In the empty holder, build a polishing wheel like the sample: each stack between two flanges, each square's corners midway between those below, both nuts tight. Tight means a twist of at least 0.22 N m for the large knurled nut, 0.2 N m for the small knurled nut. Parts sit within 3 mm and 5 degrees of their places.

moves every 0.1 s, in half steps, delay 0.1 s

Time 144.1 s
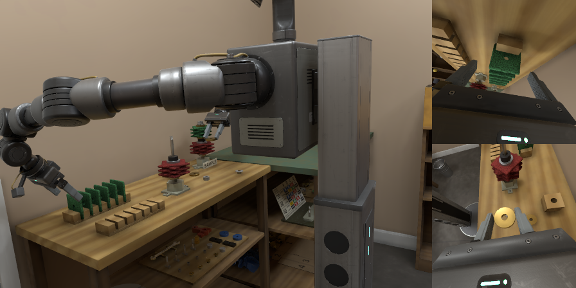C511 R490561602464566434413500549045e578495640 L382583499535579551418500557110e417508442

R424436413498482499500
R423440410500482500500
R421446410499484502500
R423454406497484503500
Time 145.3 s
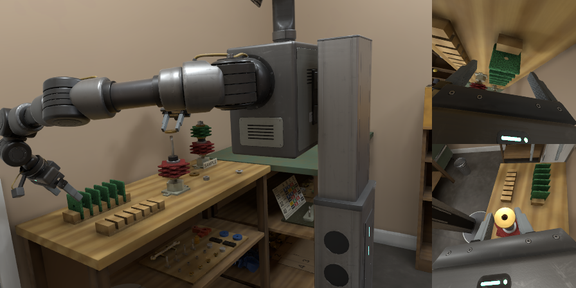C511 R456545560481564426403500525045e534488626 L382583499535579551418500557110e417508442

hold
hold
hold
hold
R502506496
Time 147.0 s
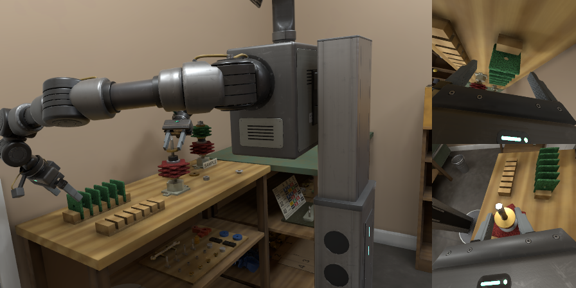C511 R457564559481564426403500525045e531497626 L382583499535579551418500557110e417509442

R501516498500500500523
R503510499
R502504501
hold
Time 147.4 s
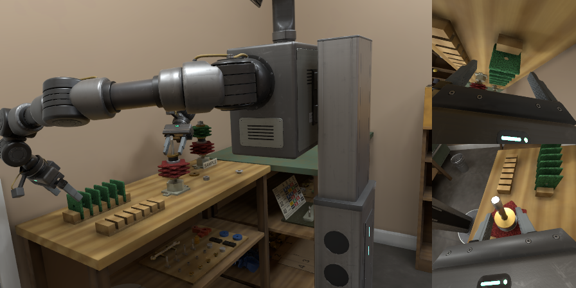C511 R457568558481564426403500525063e531500626 L382583499535579551418500557110e417509442

R500500500
hold
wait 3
R502486505501502498500 L503526508
R503474512502506496500 L506550516
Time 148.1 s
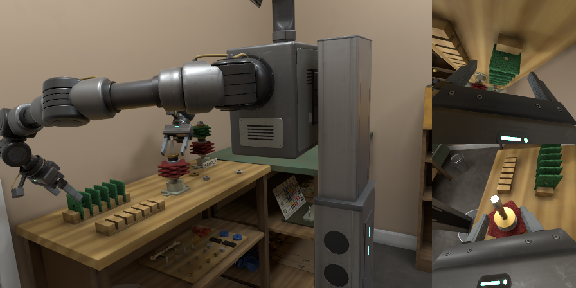C511 R457567559481564426403500525068e531499626 L382584499535579551418500557110e417510442

R507468534508520492500 L508552517
R513472556513534484500 L504536511
R519484571518548479500 L504520506
R521502579518556479500 L503512503500500500461
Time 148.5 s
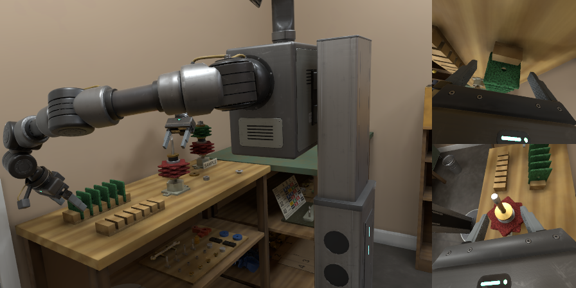C511 R458562566475570433408505539068e536494629 L383593502535579551418500557110e417515445

R521518583517560481500 L501508503
R520528585515562485500
R519534582514562488500 L499502502
R520538580513564490500e532502512 L500500500
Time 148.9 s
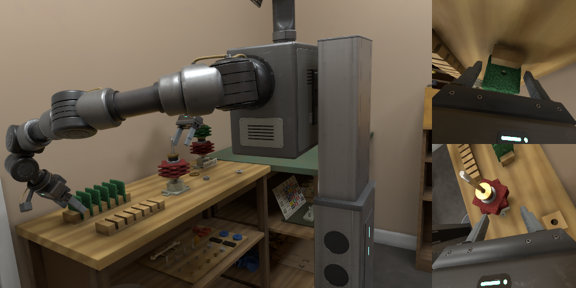C511 R462565583461581456435509575068e547491633 L383595502535579551418500557083e418516447

R521544579511564494500
R519548573510564498500
R518554569507566503500
R516556564506564507500
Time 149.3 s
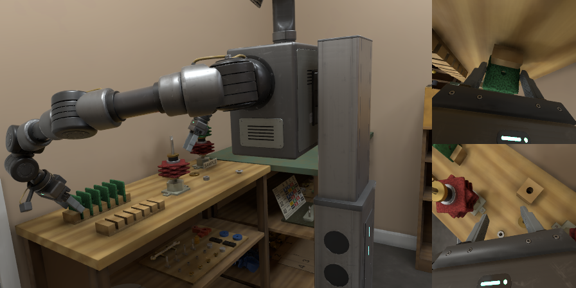C511 R467574600450586485477504597068e554494636 L383595502535579551418500557072e418517447

R514560554505558509500
R509560539505546509500
R506550522504528506500e490528498
R501536509e493518497
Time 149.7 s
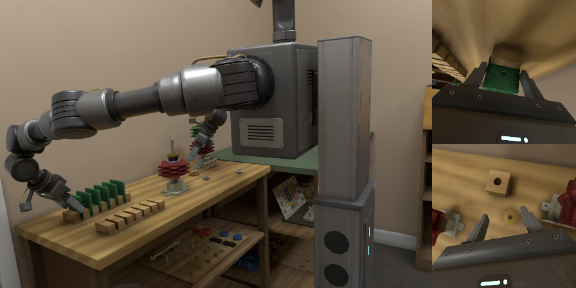C511 R470588612445582512522501598068e555504637 L383595502535579551418500557072e418516447

R499524502502502501500
R500516500
R500506500500500500500
hold
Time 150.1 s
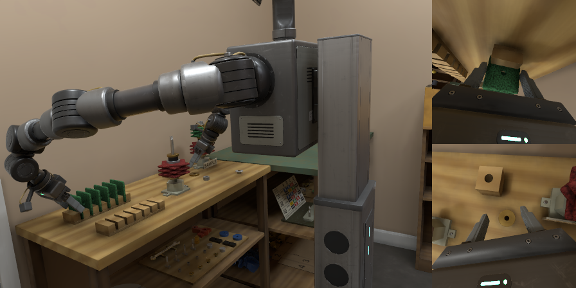C511 R470593613444582514524500597068e554507637 L383595502535579551418500557072e418516447

hold
L500486500
L500466500
L502434501
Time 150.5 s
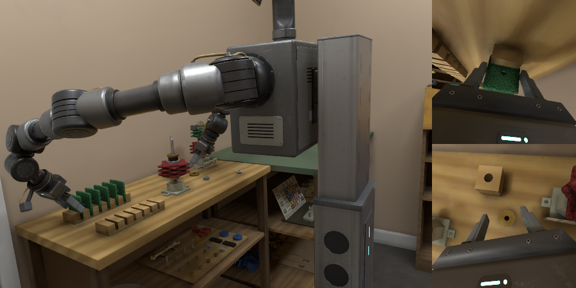C511 R469593613444582514524500597068e554507637 L383594502535579551418500557072e418515447

L506408502503506503500
R503498499 L519394512514526517500
L533398525527548529500
L546408535534562538500
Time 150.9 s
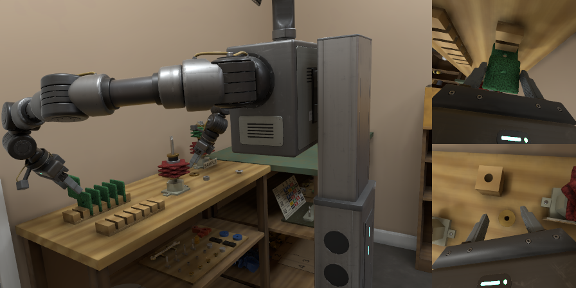C511 R470593613444582514524500597068e554507637 L386574504535578552426489567072e416502436

L555422545538570543500
L563432551541572546500
L568440553541570546500
R500500500 L572444555543568547500
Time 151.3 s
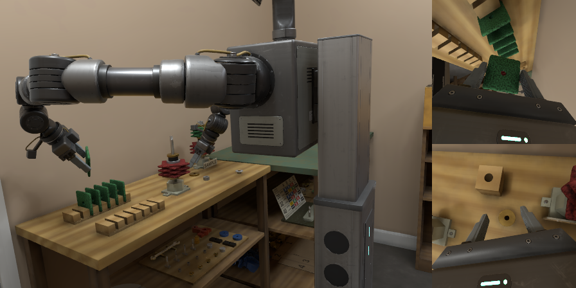C511 R470593613444582514524500597068e554507637 L396559513537575554470454584072e417496431

L575448558543568547500
L577454559542568549500
L578458562544566549500
L578464562544564549500e503482514
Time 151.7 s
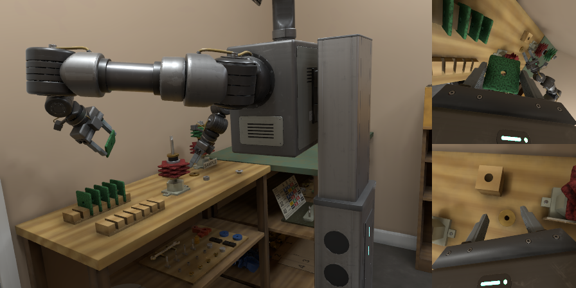C511 R470593613444582514524500597068e554507637 L415547527539571558539430559072e417491429

L580468563546564550500e503480523
L582472563545564552500
L582476563545562552500
L582484563544562554500
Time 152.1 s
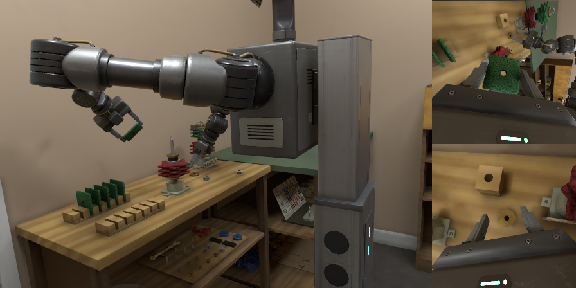C511 R470593613444582514524500597068e554507637 L432540541541567562582443506072e418487436

L578492562544560554500
L580502563545558552500
L575512558541550546500
L557524544528532532500
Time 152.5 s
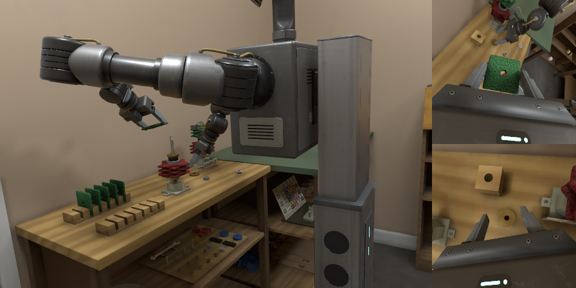C511 R470593613444582514524500597068e554507637 L449539555543563564588485455072e419486448

L535532526515516515500
L517528512
L507520505
L504512502
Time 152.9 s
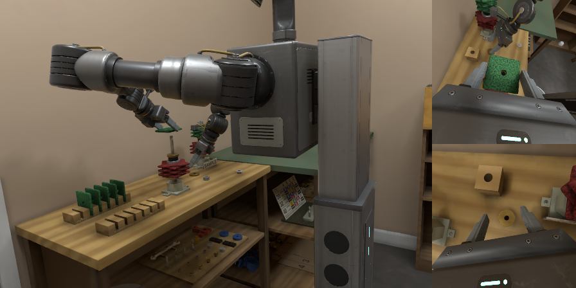C511 R470593613444582514524500597068e554507637 L456545560544561565583500444072e419490452

L502506501
hold
L500500500
hold
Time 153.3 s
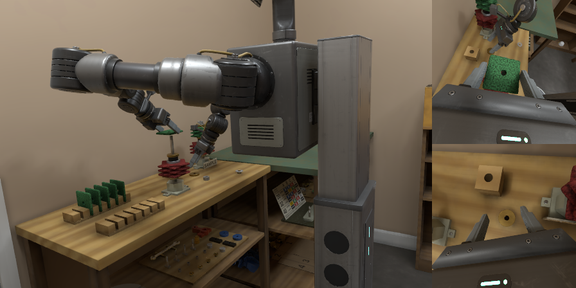C511 R470593613444582514524500597068e554507637 L457546561544561566583500444072e419491453

hold
L506506502
L508512506
L507514505
L502510501
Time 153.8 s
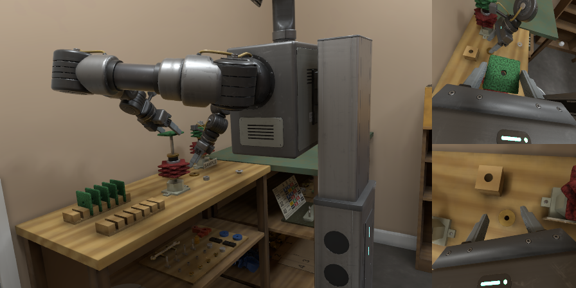C511 R470593613444582514524500597068e554507637 L458548561544561565583500444072e419492454

L500510500
L500514500e501498503
L500520500e499504502
L501528498
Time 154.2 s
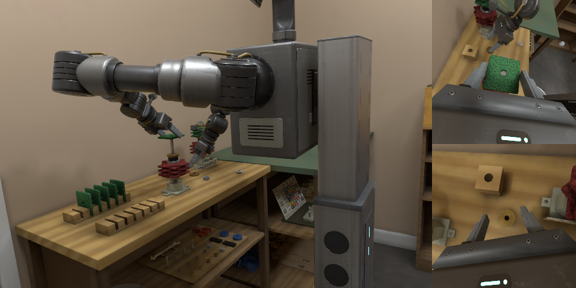C511 R470593613444582514524500597068e554507637 L458551561544561566583500444072e419493454

L500540500
L499554497
L500552500
L500544500
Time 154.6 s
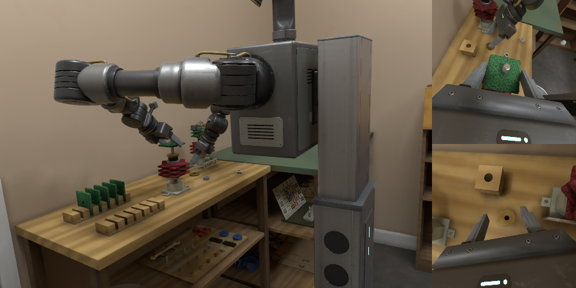C511 R470593613444582514524500597068e554507637 L458561561544561565583500444072e418500456

L500528500
L500516500500500500539
L500510500
hold
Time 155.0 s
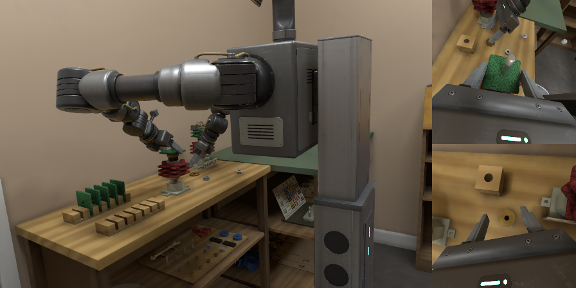C511 R470593613444582514524500597068e554507637 L458566561544561565583500444084e418503456

L501502498
hold
hold
hold
hold
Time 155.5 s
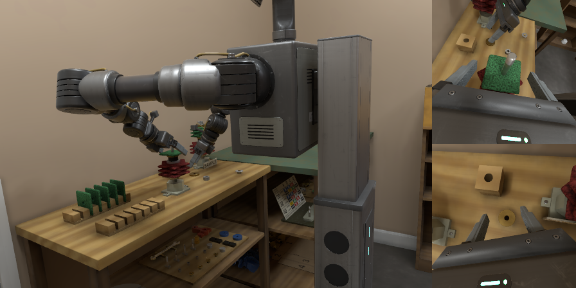C511 R470593613444582514524500597068e554507637 L458566561544561565583500444110e418503456

hold
L495486496
L488472488497496497500
L468464469484480482500
L447464451469462465500
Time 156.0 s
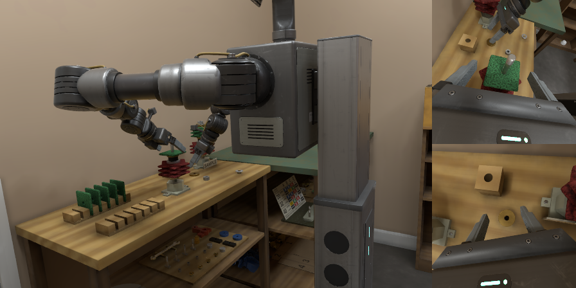C511 R470593613444582514524500597068e554507637 L456563559544562565585496447110e418501454

L431474442460450452500
L426488440455442443500
L423498441453438443500e499494452
L425502442454436445500
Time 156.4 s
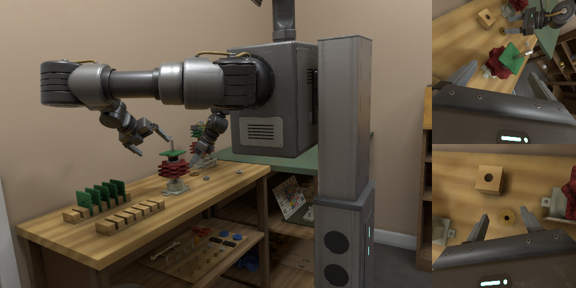C511 R470593613444582514524500597068e554507637 L441558547543565563587453490110e417499442

L424506439453434447500
L422510438453434447500
L421512440456434446500
L421516440456432446500
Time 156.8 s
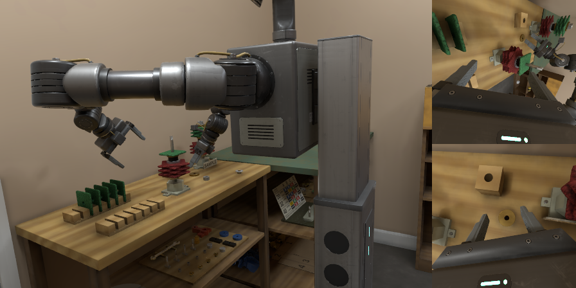C511 R470593613444582514524500597068e554507637 L422560532540570559545429554110e417499431

L423520441455432448500
L422522443454432450500
L424526443456430451500
L424530443455428452500
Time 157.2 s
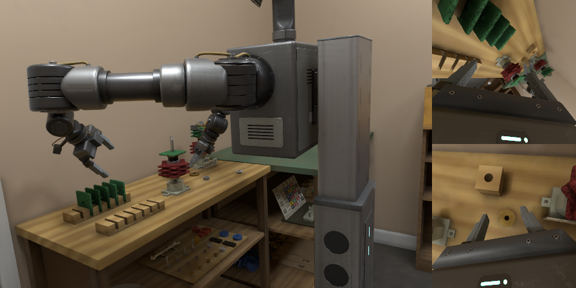C511 R470593613444582514524500597068e554507637 L407564520538573556491443581110e417500429

L425536446457428453500
L430540450459430454500
L438550456461434459500
L449554467469444467500
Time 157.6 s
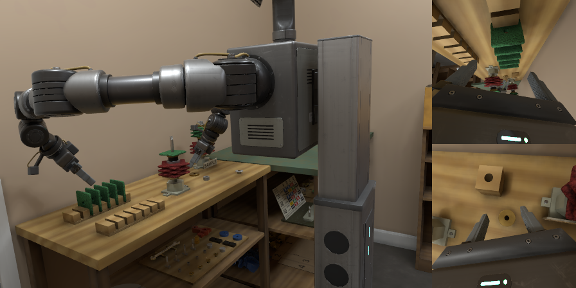C511 R470593613444582514524500597068e554507637 L391572509536577552433482572110e416503433

L469552482480466481500
L490542498492486492500
L500526504
L503516503
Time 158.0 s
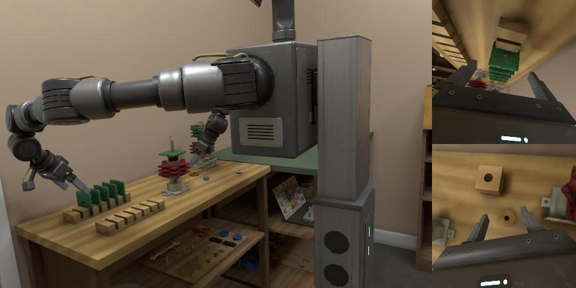C511 R470593613444582514524500597068e554507637 L386582506535578551417500556110e417509442

hold
hold
hold
L506526507
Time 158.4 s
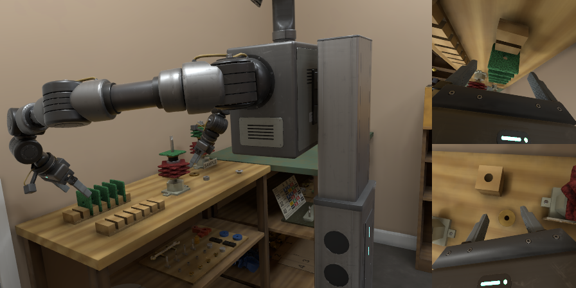C511 R470593613444582514524500597068e554507637 L386583506535579551418500557110e417510442

L510552513
L509552515
L506538511
L504522506
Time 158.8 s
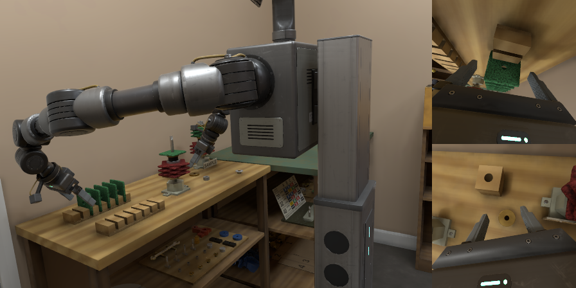C511 R470593613444582514524500597068e554507637 L388592509535579551418500557110e417515444

L503512503500500500461
L501506503
hold
L500502500
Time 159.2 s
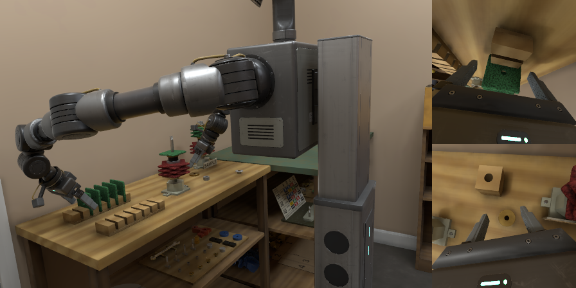C511 R470593613444582514524500597068e554507637 L388595509535579551418500557095e418517446

hold
L501500498
hold
hold
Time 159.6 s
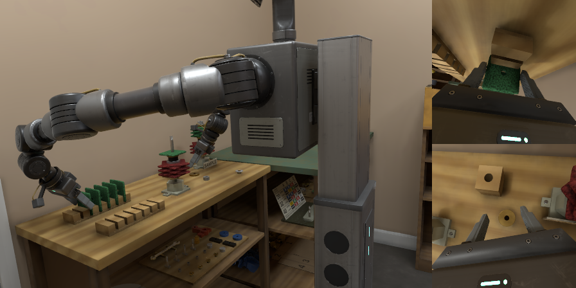C511 R470593613444582514524500597068e554507637 L388595509535579551418500557072e418517446

hold
L500486500
L500466500
L500434500499500502500
L506410502502504505500e492444462
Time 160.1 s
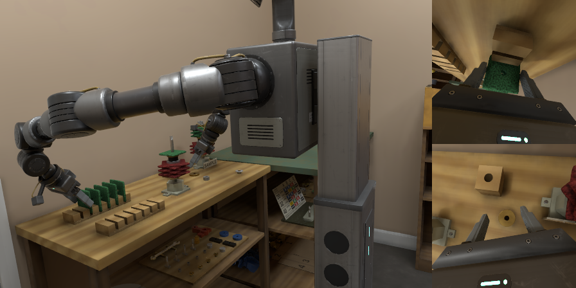C511 R470593613444582514524500597068e554507637 L388592509535579551418500557072e417515444

L519396512514520519500e496442439
L535394524525536537500e500452419
L549402532531548550500
L561414539534554558500
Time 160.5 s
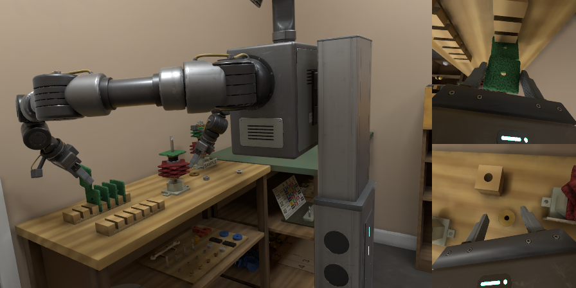C511 R470593613444582514524500597068e554507637 L392571512530579554428482567072e417504431

L571426548532556562500
L576434552530554563500
L581442554527554564500
L585450556524554565500
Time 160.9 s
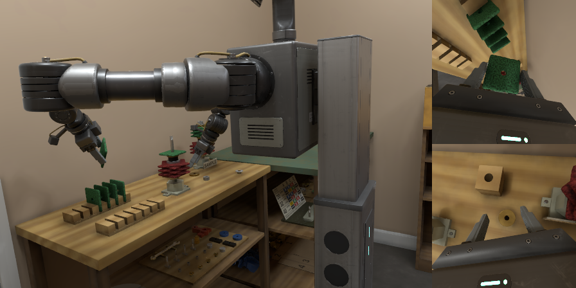C511 R470593613444582514524500597068e554507637 L406554522518577562477442578072e418499421

L586452559522552566500
L588458559518550569500e499468539
L588464559516548570500e498464549
L589470560513548571500
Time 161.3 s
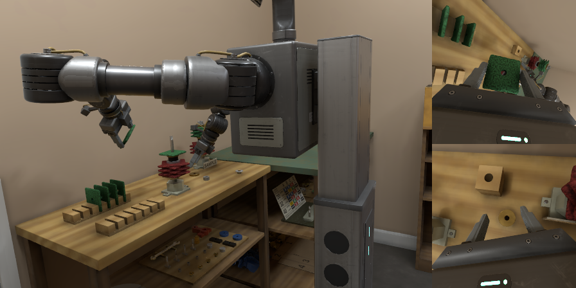C511 R470593613444582514524500597068e554507637 L425544535505572569539435565072e418493425

L589478562510548574500
L586484563507546575500
L583498564504542571500
L575510563503536564500e526472622
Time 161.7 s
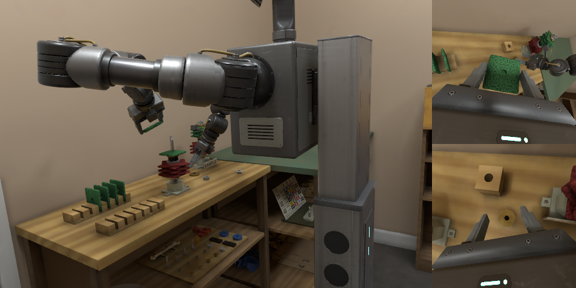C511 R470593613444582514524500597068e554507637 L444539548492566575587468537072e418486443

L553524549502522542500e522490595
L529530530500510520500e513514560
L511528516499504506500e503522528
L501520507e500518511
